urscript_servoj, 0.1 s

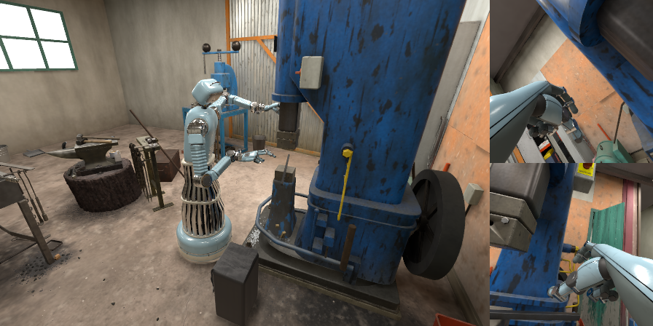R joints 12 20 -50 125 113 71 -85, 498 -53 867, 72 22 -66, 68 -43 60, 93, tips 41 59 127, 25 153 109, 6 183 119, -10 58 62, -22 57 57. L joints 112 110 -112 114 -19 -20 123, 628 377 1108, 62 -5 -78, -78 5 -62, 41, tips 16 -60 127, 26 -118 128, 7 -118 127, -10 -63 72, -21 -61 63. Torso joints 310. Camera 502 -1490 1481, -9 91 -40, 99 10 0
servoj([0.2111, 0.3567, -0.8648, 2.1853, 1.9725, 1.2447, -1.4762]) # right
rq_move(36) # right
set_thumb([0.041, 0.059, 0.127]) # right
set_index([0.025, 0.153, 0.109]) # right
set_middle([0.006, 0.183, 0.119]) # right
set_ring([-0.010, 0.058, 0.062]) # right
set_little([-0.022, 0.057, 0.057]) # right
servoj([1.9512, 1.9174, -1.9508, 1.9880, -0.3233, -0.3506, 2.1539]) # left
rq_move(158) # left
set_thumb([0.016, -0.060, 0.127]) # left
set_index([0.026, -0.118, 0.128]) # left
set_middle([0.007, -0.118, 0.127]) # left
set_ring([-0.010, -0.063, 0.072]) # left
set_little([-0.021, -0.061, 0.063]) # left
set_torso([0.310])

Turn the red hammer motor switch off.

servoj([0.1943, 0.3494, -0.8543, 2.1563, 1.9766, 1.2235, -1.4618]) # right
rq_move(40) # right
set_thumb([0.041, 0.064, 0.127]) # right
set_index([0.025, 0.157, 0.110]) # right
set_middle([0.006, 0.188, 0.117]) # right
set_ring([-0.009, 0.058, 0.062]) # right
servoj([1.8459, 1.8824, -1.8869, 1.9654, -0.3724, -0.3612, 2.2110]) # left
rq_move(159) # left
set_ring([-0.010, -0.063, 0.071]) # left
set_little([-0.020, -0.061, 0.063]) # left
set_torso([0.335])
